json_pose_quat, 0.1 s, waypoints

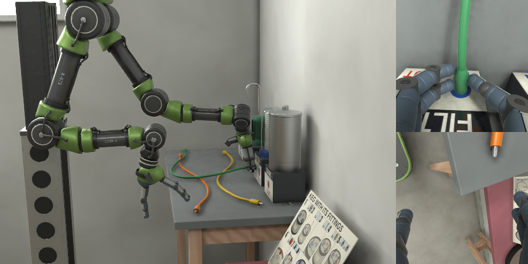R 298 -233 920, 41 -1 -91, 91 -10 41, 126, tips 0 -75 146, 12 74 147, -12 74 147. L 655 204 920, 19 -1 -98, 5 100 -1, 15, tips 0 15 144, 12 -17 147, -12 -16 147. Base. Camera 279 -1913 1519, 8 98 -21, 100 -8 -2
{"right": {"position": [0.298, -0.233, 0.920], "rotation": [0.145, 0.727, 0.654, 0.152], "gripper": 0.126, "thumb": [0.000, -0.075, 0.146], "index": [0.012, 0.074, 0.147], "middle": [-0.012, 0.074, 0.147]}, "left": {"position": [0.655, 0.204, 0.920], "rotation": [0.094, 0.023, 0.995, -0.005], "gripper": 0.015, "thumb": [0.000, 0.015, 0.144], "index": [0.012, -0.017, 0.147], "middle": [-0.012, -0.016, 0.147]}, "base": [0.000, 0.000, 0.000]}

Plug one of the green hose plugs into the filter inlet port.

{"right": {"position": [0.299, -0.233, 0.920], "rotation": [0.145, 0.727, 0.654, 0.153]}, "left": {"rotation": [0.094, 0.022, 0.995, -0.006], "gripper": 0.021, "thumb": [0.000, 0.020, 0.144], "index": [0.012, -0.022, 0.147], "middle": [-0.012, -0.022, 0.147]}}
